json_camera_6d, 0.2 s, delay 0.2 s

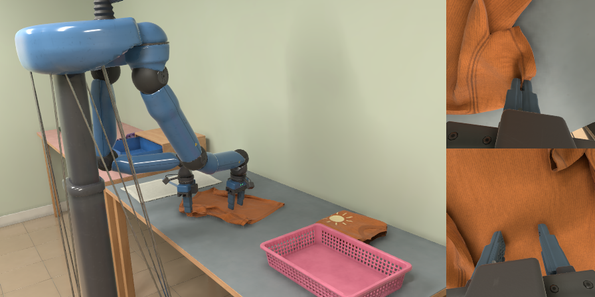R 55 247 1969, -7 93 37, 69 -23 69, 49. L -148 260 1905, 6 97 26, -30 26 -92, 4. Base. Camera 759, -6 -97 -25
{"right": {"position": [0.055, 0.247, 1.969], "rotation": [-0.723, -0.301, 0.622, 0.688, -0.228, 0.689], "gripper": 0.049}, "left": {"position": [-0.148, 0.260, 1.905], "rotation": [0.954, 0.024, -0.300, -0.296, 0.261, -0.919], "gripper": 0.004}, "base": [0.000, 0.000, 0.000]}

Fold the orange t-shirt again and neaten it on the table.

{"right": {"position": [0.055, 0.251, 1.969], "rotation": [-0.723, -0.304, 0.621, 0.688, -0.227, 0.690], "gripper": 0.049}, "left": {"position": [-0.182, 0.256, 1.897], "rotation": [0.885, 0.070, -0.460, -0.461, 0.254, -0.850], "gripper": 0.006}, "base": [0.000, 0.000, 0.000]}
